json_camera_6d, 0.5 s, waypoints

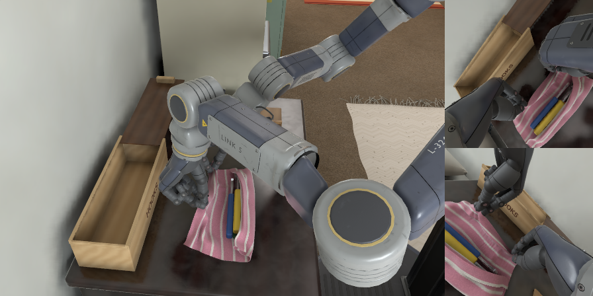R -27 38 872, -5 77 64, -99 4 -13, 0, tips 15 38 125, 23 49 125, 6 49 126, -10 42 56, -22 41 51. L -39 99 755, 43 78 46, 84 -15 -53, 0, tips 15 -45 124, 24 -50 126, 5 -45 125, -10 -43 56, -22 -41 51. Base. Camera 626, 0 -76 -64
{"right": {"position": [-0.027, 0.038, 0.872], "rotation": [0.130, 0.638, -0.759, -0.990, 0.044, -0.132], "gripper": 0.000, "thumb": [0.015, 0.038, 0.125], "index": [0.023, 0.049, 0.125], "middle": [0.006, 0.049, 0.126], "ring": [-0.010, 0.042, 0.056], "little": [-0.022, 0.041, 0.051]}, "left": {"position": [-0.039, 0.099, 0.755], "rotation": [0.339, -0.610, 0.716, 0.835, -0.154, -0.527], "gripper": 0.000, "thumb": [0.015, -0.045, 0.124], "index": [0.024, -0.050, 0.126], "middle": [0.005, -0.045, 0.125], "ring": [-0.010, -0.043, 0.056], "little": [-0.022, -0.041, 0.051]}, "base": [0.000, 0.000, 0.000]}

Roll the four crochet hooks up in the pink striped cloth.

{"right": {"position": [0.023, 0.030, 0.857], "rotation": [0.191, 0.637, -0.747, -0.947, -0.082, -0.312], "gripper": 0.001, "thumb": [0.016, 0.057, 0.118], "index": [0.021, 0.043, 0.122], "middle": [0.006, 0.039, 0.122], "ring": [-0.010, 0.044, 0.055], "little": [-0.022, 0.042, 0.051]}, "left": {"position": [0.025, 0.104, 0.744], "rotation": [0.454, -0.580, 0.676, 0.873, 0.139, -0.467], "gripper": 0.000, "thumb": [0.017, -0.057, 0.119], "index": [0.021, -0.042, 0.123], "middle": [0.005, -0.039, 0.121], "ring": [-0.010, -0.043, 0.056], "little": [-0.021, -0.041, 0.052]}, "base": [0.000, 0.000, 0.000]}
